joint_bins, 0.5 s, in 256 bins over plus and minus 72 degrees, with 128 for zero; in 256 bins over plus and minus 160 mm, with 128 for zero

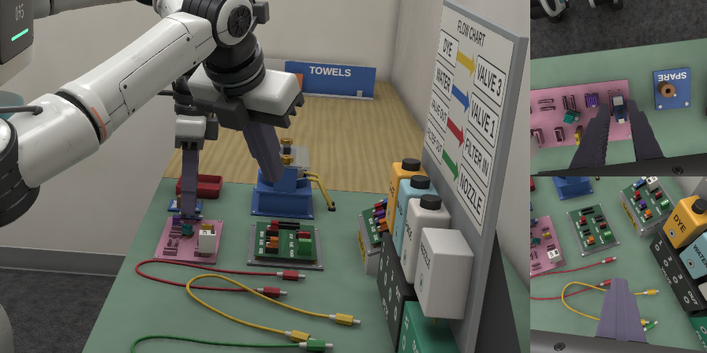R joints 65 55 -44 107 -91 83 -10, 517 -193 1065, 33 47 -82, 83 -56 1, 0. L joints 101 35 -114 113 -88 70 -107, 402 136 890, 0 0 -100, 4 100 0, 25. Torso joints 383. Base. Camera 430 -1187 1380, 7 95 -31, 100 -5 7

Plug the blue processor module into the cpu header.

128 128 128 128 128 128 128 0 126 127 127 126 126 127 130 50 128 128 128 128
